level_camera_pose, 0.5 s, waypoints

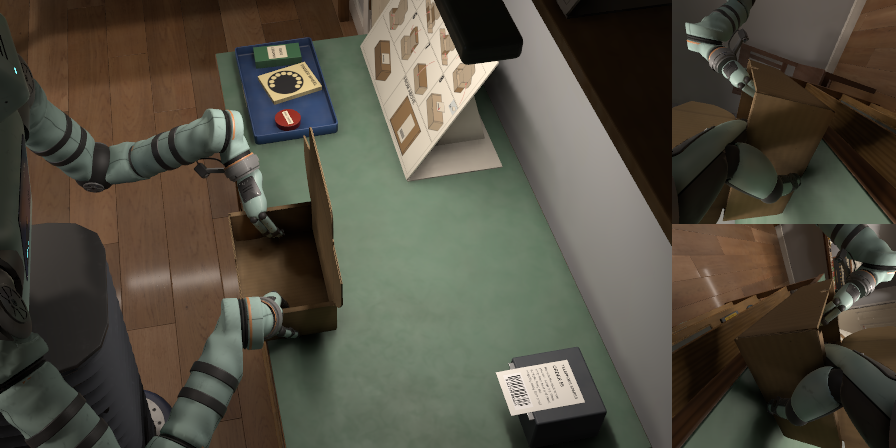R -86 1280 894, 49 87 5, -13 1 99, 3, tips 10 29 104, 17 45 103, 7 46 103. L -125 1280 1113, 45 89 1, -21 10 97, 6, tips 12 -30 103, 17 -48 104, 3 -50 104. Base. Camera 2095, -1 75 66, 100 1 0
R479820474549587505487501599003t500500500i500500500m500500500 L469820528545589501479510597006t500500500i500500500m500500500 B500500500

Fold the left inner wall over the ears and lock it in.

R487818476549587505486502599000t506528487i500486493m497489494 L476818530546589501479510597001t502489497i500505498m500502500
